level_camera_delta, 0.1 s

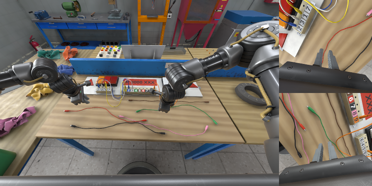R 129 515 342, -7 96 28, 24 -26 94, 17. L -337 516 389, 9 96 25, 31 21 -93, 17. Base. Head 0 49. Camera 620, 0 75 66, 100 0 0

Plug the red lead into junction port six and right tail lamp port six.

R463510483486485484500 L431510493487513516500 B500500500
